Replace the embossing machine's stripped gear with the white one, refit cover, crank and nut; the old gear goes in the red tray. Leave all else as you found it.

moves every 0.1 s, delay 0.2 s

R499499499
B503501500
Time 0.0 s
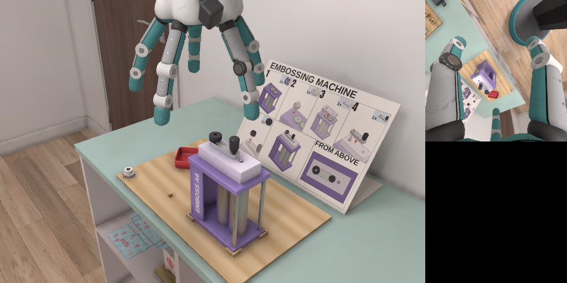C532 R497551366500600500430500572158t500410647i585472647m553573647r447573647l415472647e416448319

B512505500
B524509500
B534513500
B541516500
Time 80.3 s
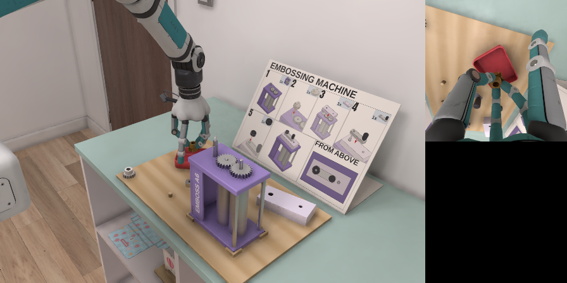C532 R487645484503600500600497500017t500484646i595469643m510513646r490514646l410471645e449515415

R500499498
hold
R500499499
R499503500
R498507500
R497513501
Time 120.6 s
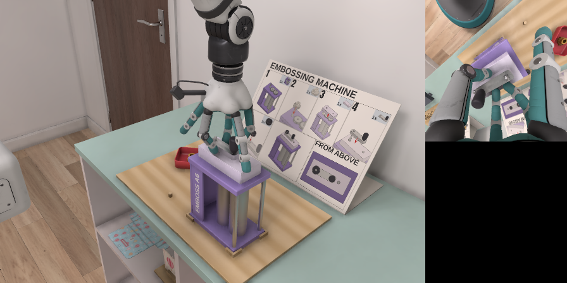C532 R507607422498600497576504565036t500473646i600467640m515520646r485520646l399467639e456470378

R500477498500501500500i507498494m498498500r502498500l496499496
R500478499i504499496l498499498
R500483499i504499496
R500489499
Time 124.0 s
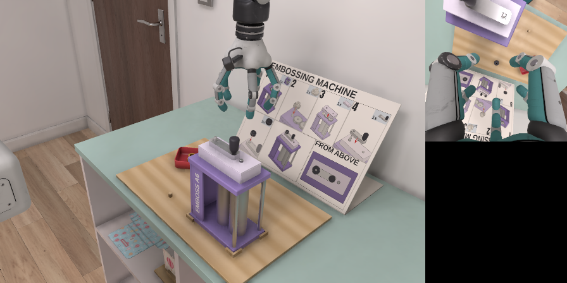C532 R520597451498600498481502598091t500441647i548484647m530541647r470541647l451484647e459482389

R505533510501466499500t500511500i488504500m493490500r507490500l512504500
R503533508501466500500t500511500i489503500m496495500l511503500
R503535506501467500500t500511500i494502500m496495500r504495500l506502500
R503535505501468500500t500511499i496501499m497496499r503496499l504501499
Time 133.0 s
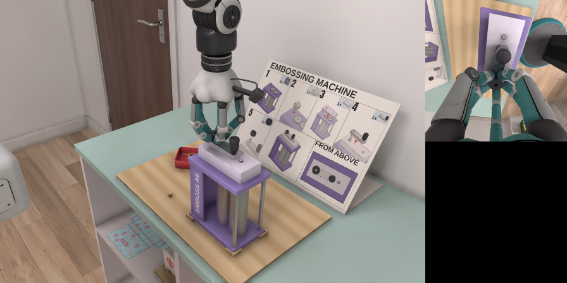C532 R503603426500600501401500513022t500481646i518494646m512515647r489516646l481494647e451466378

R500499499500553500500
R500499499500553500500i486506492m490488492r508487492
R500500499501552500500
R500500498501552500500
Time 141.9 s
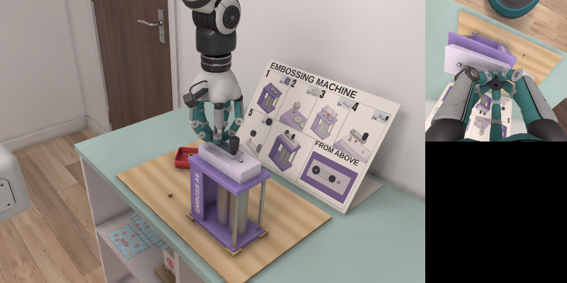C532 R503604426500600500497500600022t500481646i517494646m512515646r489516646l481495646e451467378

R500499498501554500500
R500499498500555500500
R500499498500555500500
R500499498500554500500
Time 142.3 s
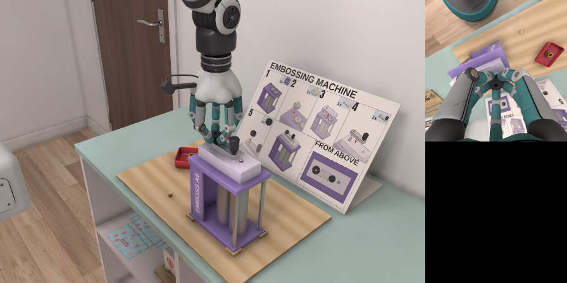C532 R503604426500600500569500572022t500481646i517494646m512515646r489516646l481494647e451467378

R500499498500554500500
R500499498500554500500
R500499498501555500500t500511494m489490492
R500499498501555500500
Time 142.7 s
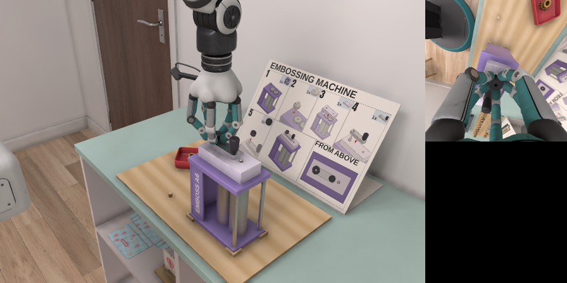C532 R503604426500600499600500500022t500481646i517494646m512515646r489516646l481494647e452467378

R500499498500554500500
R500499498500554500500
R499499498500554500500
R499499498500554500500
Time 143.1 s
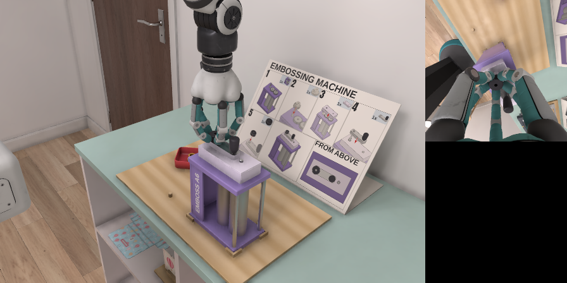C532 R503604426499600500570500428022t500481646i517494646m511515646r488516646l481494647e452467378

R499499498500554500500
R499499498500554500500l516501491
R499499498500547500500
R499499499500537500500
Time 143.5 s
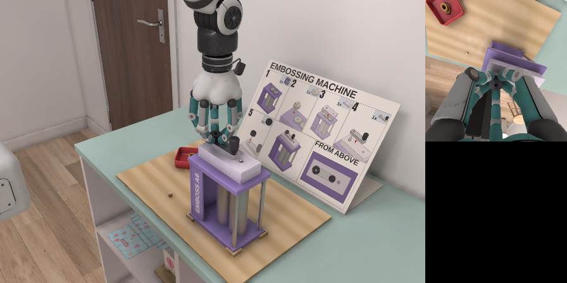C532 R503604426499600500498500400022t500481646i517494646m511515646r488516646l481494647e452467378

R499499499500522500500
hold
hold
Rt500509495i489504494m492491494r507490494l514502493
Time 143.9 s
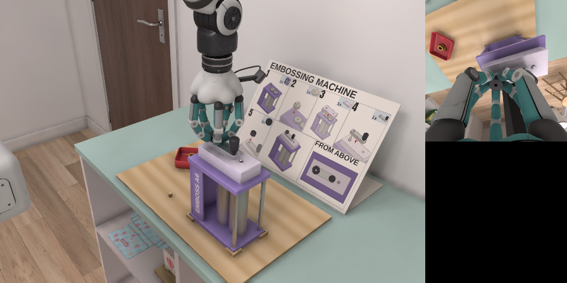C532 R503604426500600501446500416022t500481646i517494646m511515646r488515646l481494646e452467378

Rt500504498i495502498m496496498r503496498l506501498
Rt500499500i500499500m500501500r500501500l499500500
hold
Ri501500500m500501500r499501500
Rt500499500l499499500
Rt500498500i502500500m501502500r498502500l498499500
R500498499500499500500t500495499i505498499m503504499r497504499l495498499
R500493499500495500500t500495500i506498499m503505499r498503500l496499500
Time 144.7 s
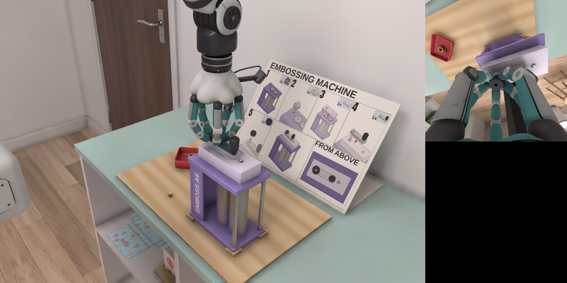C532 R503604426500600500446500416027t500479647i520494647m512517647r487517646l479493647e452467378

R500489499500489500500t500497500i504498500m502503500
R500491498500477500500
R500496498500464500500r500501500
R500499499500455500500r500501500
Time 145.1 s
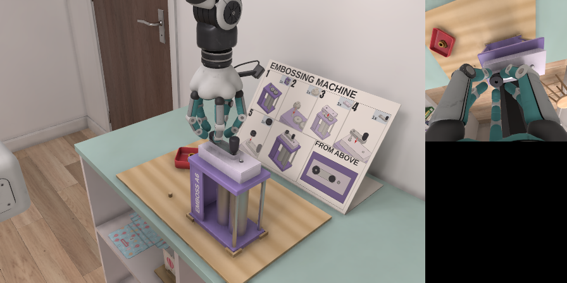C532 R503601426500600500456500410036t500474647i525492646m515521646r485520646l476492647e451466377

R500499499500449500500
R500499499500447500500i500501500
R500499498500447500500
R500499498500447500500
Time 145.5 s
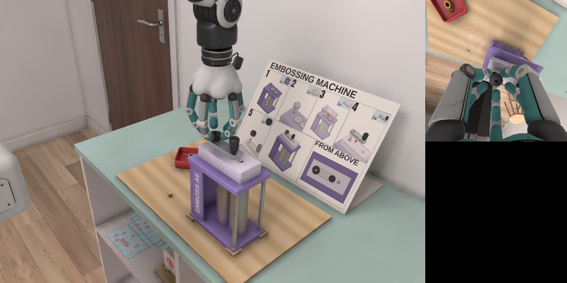C532 R503601426500600500523500403036t500474647i525491647m515521646r485521646l475492647e450465377

R500499499500446500500
R500499499500446500500
R500500499500446500500
R499499498500447500500
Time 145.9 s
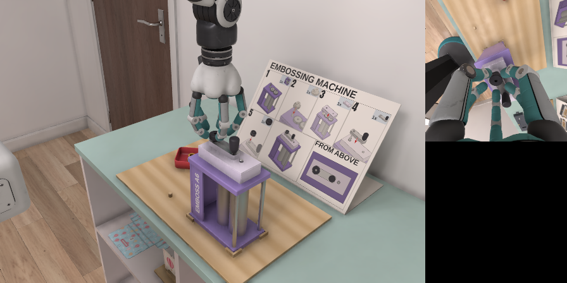C532 R503601426500600499585500447036t500474647i525492647m515521646r485521646l475492647e450465377

R499499498500447500500
R500499499500446500500
R500500499500446500500
R500499499500446500500
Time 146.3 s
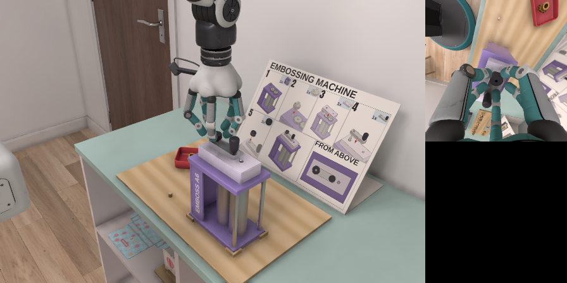C532 R503601426500600500597500523036t500474647i525492647m515521646r485521646l475492647e450465377

R500499498500447500500
R500499498500447500500
R500499499500446500500
R500499499500446500500
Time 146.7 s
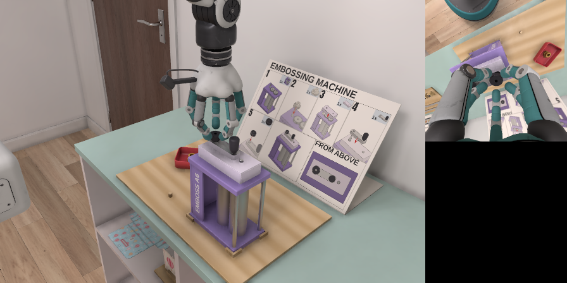C532 R503601426500600500552500585036t500474647i525492647m515521646r485521646l475492647e450465377

R500499499500447500500
R500499498500447500500
R500499498500446500500
R499499499500446500500
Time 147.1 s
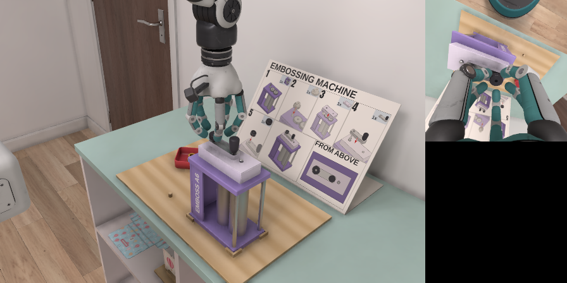C532 R503601426500600500476500597036t500474647i525492647m515521646r485521646l475492647e450465377

R499499499500447499500
R500499499500447499500
R500499498500451500500
R500500498500457500500
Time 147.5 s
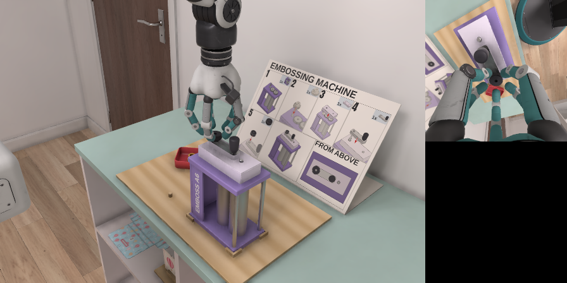C532 R503601426500600500414500552036t500474647i525492647m515521646r485521646l475492647e450465377

R500505499500469500500
R500509499500481500500
R500507499500492500500
hold
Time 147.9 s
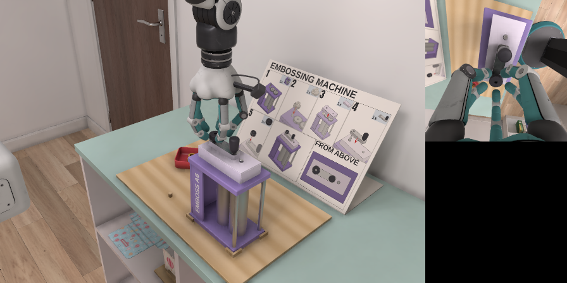C532 R503602426500600500400500499036t500474647i525492647m515521646r485521646l475492647e451466377

hold
hold
hold
Rt500503500i497500500m498498500r501498500l503501500
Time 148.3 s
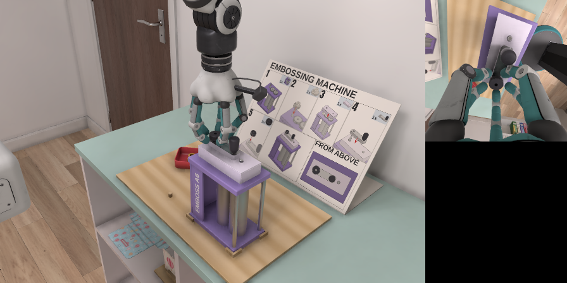C532 R503603426500600500400500495036t500474647i525492647m515521646r485521646l475492647e452467378

Rt500507500i494502500m496495500r503495500l505502500
Rt500505500i491503500m496495500r505493500
R499499499500502500500t500505500i495502500m497496500r503496500l505502500
R499499499500504500500t500503500i495501500m497496500r503496500l505502500
R500499498500507500500t500502499i496501498m498497499r502497499l503501499
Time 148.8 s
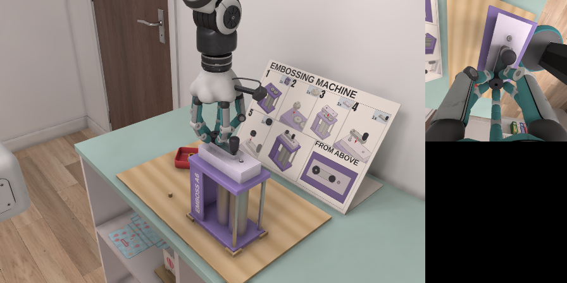C532 R503603426500600500400500496026t500479647i520494647m512517647r488517647l480494647e452467378

R500500498500516500500t500506496i490503494m495493495r505493495l508502495
R500500499500527500500t500510494i486505491m492489492r508488492l513503492
R500499499500539500500t500508496i489505494m493492494r507491494l510502494
R500499499501548500500t500508496i489505494m492491494r507490494l511502494
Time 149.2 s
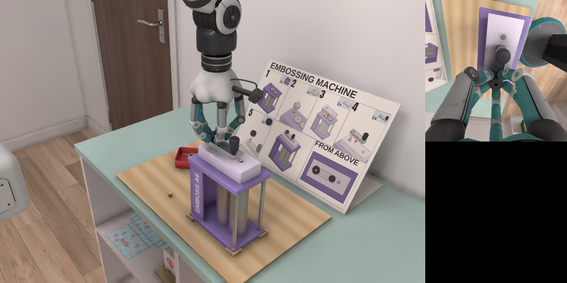C532 R503604426500600500401500514023t500480646i518494646m512516646r488516647l481495647e451467378

R500499499501553500500t500509495i487505493m491490493r508489493l512502493
R500499499500555500500t500510495i486506492m490489492r508488492l514503493
R500499499500555500500
R500499499500554500500
